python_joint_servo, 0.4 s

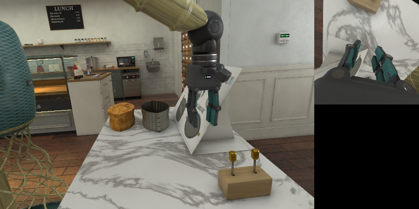R joints 132 42 16 77 -46 -63 -81, 817 -563 138, -2 0 -100, -99 10 2, 42. Torso joints 666. Camera 585 -1006 316, 22 94 -26, 97 -24 -6
arm.servo_j([2.303, 0.740, 0.287, 1.351, -0.808, -1.108, -1.405])
arm.gripper.move(0.042)
torso.move(0.666)

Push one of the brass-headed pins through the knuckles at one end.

arm.servo_j([2.148, 0.751, 0.350, 1.036, -0.759, -1.210, -1.607])
torso.move(0.667)
